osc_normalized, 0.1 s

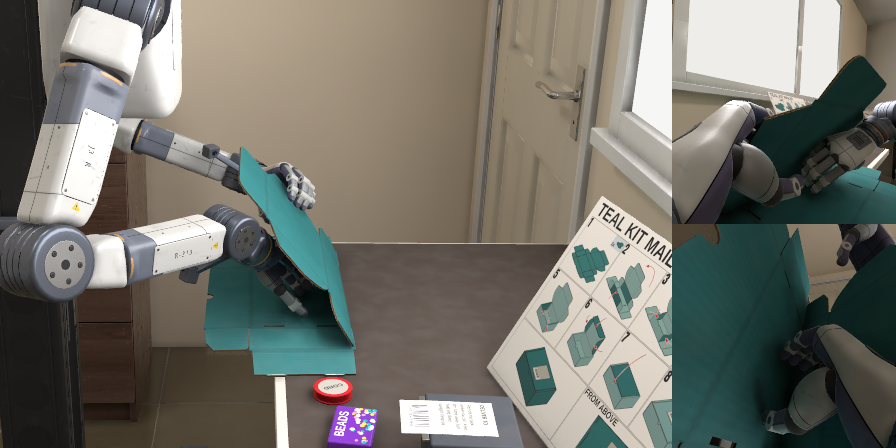R 326 -61 17, 61 0 -79, 8 100 6, 66, tips 13 6 124, 21 87 125, 4 87 125, -13 88 122, -27 90 109. L 295 112 113, 4 -92 -39, -67 26 -69, 47, tips 15 -18 124, 21 -81 125, 4 -78 126, -12 -77 122, -28 -79 109. Base. Camera 240 -1583 720, 9 93 -35, 100 -8 3

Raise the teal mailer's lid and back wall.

[0.000, 0.000, 0.000, 0.000, 0.000, 0.000, -0.38, 0.000, 0.000, 0.000, 0.000, 0.000, 0.000, 0.000, 0.000, 0.000, 0.000, 0.000, 0.000, 0.000, 0.000, 0.000, -0.003, 0.001, 0.001, 0.002, -0.001, 0.004, 0.32, 0.000, 0.000, 0.000, 0.000, 0.000, 0.000, 0.000, 0.000, 0.000, 0.000, 0.000, 0.000, 0.000, 0.000, 0.000, 0.000, 0.000, 0.000]
